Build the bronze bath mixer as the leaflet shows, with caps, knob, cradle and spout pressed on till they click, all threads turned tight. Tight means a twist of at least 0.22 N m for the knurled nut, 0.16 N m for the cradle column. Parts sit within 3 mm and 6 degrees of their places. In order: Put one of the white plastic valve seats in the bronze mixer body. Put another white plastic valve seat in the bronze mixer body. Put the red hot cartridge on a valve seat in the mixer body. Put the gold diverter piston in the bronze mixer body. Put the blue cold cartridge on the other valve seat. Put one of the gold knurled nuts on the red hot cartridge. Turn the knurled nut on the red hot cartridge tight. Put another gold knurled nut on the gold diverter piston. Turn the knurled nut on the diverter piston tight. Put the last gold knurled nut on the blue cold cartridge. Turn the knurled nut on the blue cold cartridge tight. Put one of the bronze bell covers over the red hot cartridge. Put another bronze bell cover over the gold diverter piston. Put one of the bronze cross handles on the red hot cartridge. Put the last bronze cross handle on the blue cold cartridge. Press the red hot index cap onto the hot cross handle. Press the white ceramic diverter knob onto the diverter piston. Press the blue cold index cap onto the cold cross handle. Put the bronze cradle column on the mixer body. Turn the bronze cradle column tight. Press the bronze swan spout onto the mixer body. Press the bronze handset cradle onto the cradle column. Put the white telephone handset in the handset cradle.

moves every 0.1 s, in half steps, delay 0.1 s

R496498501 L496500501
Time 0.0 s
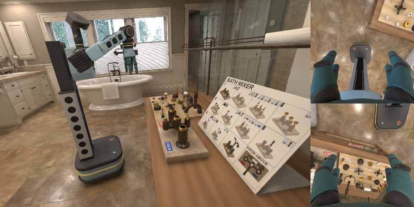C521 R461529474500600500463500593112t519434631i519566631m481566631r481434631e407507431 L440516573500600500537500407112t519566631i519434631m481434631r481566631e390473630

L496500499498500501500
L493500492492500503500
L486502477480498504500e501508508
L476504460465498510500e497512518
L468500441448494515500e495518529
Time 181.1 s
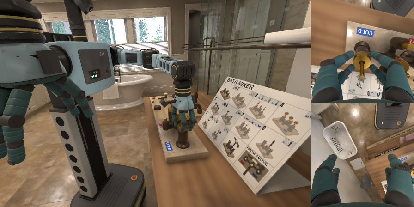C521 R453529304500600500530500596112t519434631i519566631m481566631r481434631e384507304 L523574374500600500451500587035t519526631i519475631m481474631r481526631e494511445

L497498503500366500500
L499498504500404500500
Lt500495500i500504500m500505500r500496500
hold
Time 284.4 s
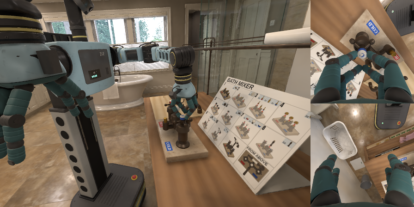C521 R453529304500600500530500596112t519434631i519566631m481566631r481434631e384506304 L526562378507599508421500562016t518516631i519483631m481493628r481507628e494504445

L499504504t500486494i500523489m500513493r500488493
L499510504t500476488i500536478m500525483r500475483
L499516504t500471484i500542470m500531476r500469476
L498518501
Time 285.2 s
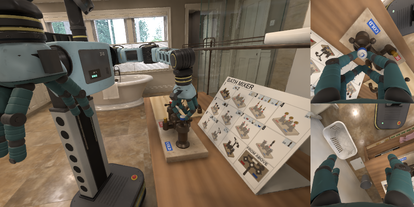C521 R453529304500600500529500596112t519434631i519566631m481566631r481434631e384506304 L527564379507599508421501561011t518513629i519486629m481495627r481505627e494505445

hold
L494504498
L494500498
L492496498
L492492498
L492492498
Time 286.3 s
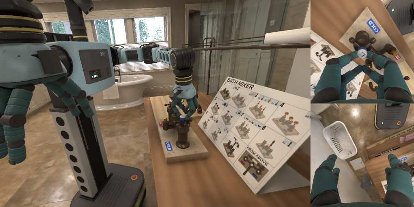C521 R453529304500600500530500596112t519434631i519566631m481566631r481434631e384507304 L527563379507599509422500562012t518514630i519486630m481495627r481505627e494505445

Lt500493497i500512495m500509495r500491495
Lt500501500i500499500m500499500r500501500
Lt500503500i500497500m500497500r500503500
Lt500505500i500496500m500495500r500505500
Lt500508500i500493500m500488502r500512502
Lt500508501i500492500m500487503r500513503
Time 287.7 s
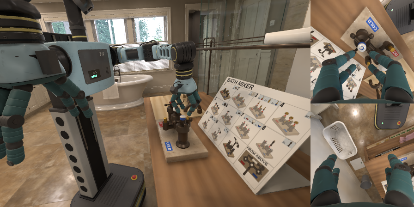C521 R453529304500600500530500596112t519434631i519566631m481566631r481434631e384506304 L529558383507599508421500562031t518524631i519476631m481477631r481523631e498501452

L568516624513480499500
L566522632516476500500m500499500r500502500
L559524634519472497500t500501500i500499500e519504567
L554524637519470497500t500501500i500499500m500499500e518504565
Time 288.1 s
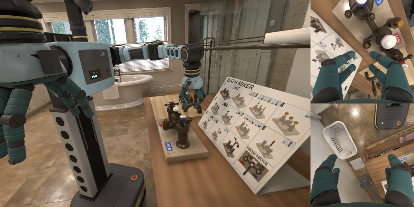C521 R453529304500600500530500596112t519434631i519566631m481566631r481434631e384506304 L541561404506599516415496552032t518524631i519476631m481476631r481524631e503502465

Re500500500 L550526638520468493500e514500562
L548526639522468494500t500501500i500498500m500498500r500501500
L550524640523468492500
L552514638523468492500t500501500r500501500
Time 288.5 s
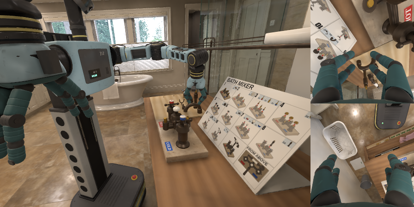C521 R453529304500600500529500596112t519434631i519566631m481566631r481434631e384507304 L550566428505596529406494534035t518525631i519475631m481474631r481525631e505503476

L551510640523468492500
L549504642521470491500
L545500642519474491500e500496546
L540496643517478490500
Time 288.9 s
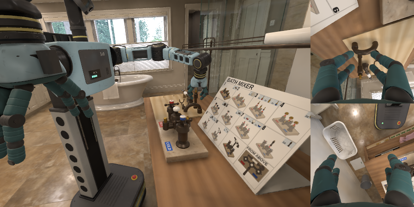C521 R453529304500600500530500596112t519434631i519566631m481566631r481434631e384507304 L560568452502591542401496515036t518526631i519474631m481474631r481526631e505504485

L533492639515482492500
L525490629510486492500
L516490602507492496500
L508492570
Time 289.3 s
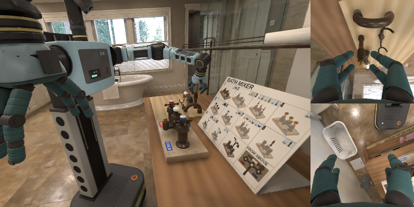C521 R453529304500600500529500596112t519434631i519566631m481566631r481434631e384506304 L566566476502587549400499505036t518526631i519474631m481473631r481526631e504503496

L502494538
hold
hold
hold
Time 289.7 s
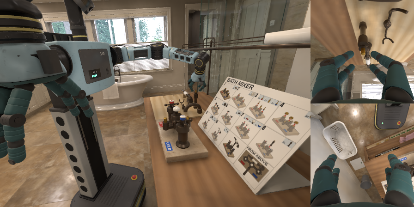C521 R453529304500600500530500596112t519434631i519566631m481566631r481434631e384506304 L566566482502587550400500504036t518526631i519474631m481473631r481526631e504502498

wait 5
L498500499
hold
hold
hold
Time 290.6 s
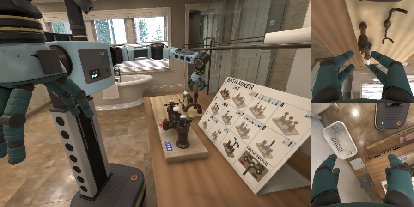C521 R453529304500600500530500596112t519434631i519566631m481566631r481434631e384506304 L566566482502587550400500504036t518526631i519474631m481473631r481526631e504502498

L496508501
L496518501
L495530503
L495538503
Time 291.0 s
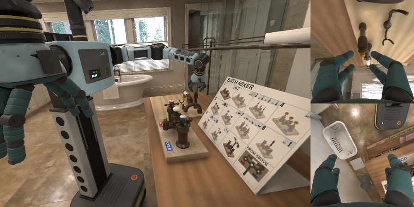C521 R453529304500600500530500596112t519434631i519566631m481566631r481434631e384506304 L566568482502586550400500504036t518526631i519474631m481473631r481526631e504504498

L496538501
L496532501
L498518501
hold
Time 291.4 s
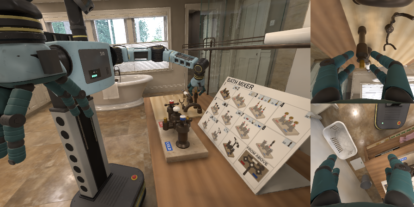C521 R453529304500600500530500596112t519434631i519566631m481566631r481434631e384506304 L566574482502586550400500504036t518526631i519474631m481473631r481526631e504506497

hold
Lt500494500i500505500m500505500r500495500
Lt500488500i500511500m500511500r500489500
Lt500488500i500511500m500511500r500489500
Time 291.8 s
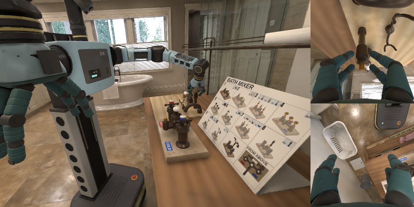C521 R453529304500600500530500596112t519434631i519566631m481566631r481434631e384506304 L566574482502587550400500504028t518521631i519477631m481477631r481523631e504507497

Lt500495500i500511500m500511500r500489500
Lt500496498i500507498m500505498r500495498
Lt500486493i500522490m500517491r500483491
Lt500476488i500534481m500528483r500473483
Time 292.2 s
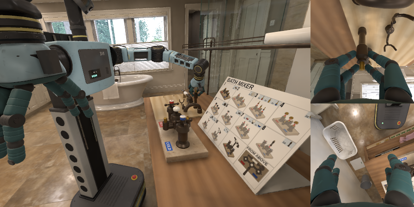C521 R453529304500600500530500596112t519434631i519566631m481566631r481434631e384506304 L566574482502587550400500504021t518518631i519481631m481488629r481511629e504507497

Lt500474487i500536478m500528482r500472482
Lt500473487i500538477m500522486r500478486
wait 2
L498484501e502486499
L496468501
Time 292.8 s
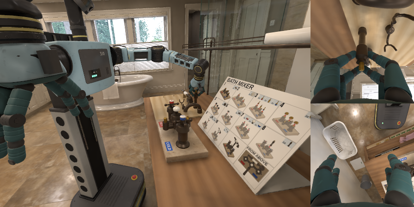C521 R453529304500600500530500596112t519434631i519566631m481566631r481434631e384506304 L566574482502586550400500504020t518517630i519481631m481495626r481505626e504506497

L484454500
L466448497
L432450490500502500500
L403452482500504500500
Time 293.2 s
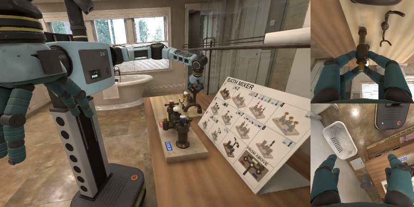C521 R453529304500600500530500596112t519434631i519566631m481566631r481434631e384507304 L561566481502586550400500505020t518517630i519481631m481495626r481505626e503501503

L390444469500506500500
L396432456498508499500
L416424436498510501500e493460504
L435422416499512502500e502442468
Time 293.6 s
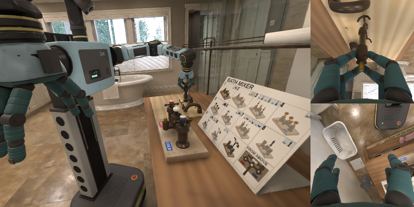C521 R453528304500600500530500596112t519434631i519566631m481566631r481434631e384506304 L544556474506587549400502510020t518517630i519481631m481495626r481505626e499496511

L456430395499512502500e513434429
L471440378499514502500e515438405
L484456365499514502500e513446383
L492470359500516500500e512466371
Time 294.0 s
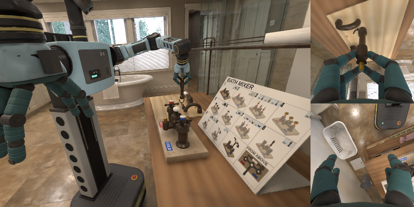C521 R453529304500600500530500596112t519434631i519566631m481566631r481434631e384506304 L538545455509587549402501518020t518517630i519481631m481495626r481505626e501485497

L495486356500516500500e507486365
L496498354498516499500e501506364
L493508355498514499500e492518361
L491512355499512498500t501475488
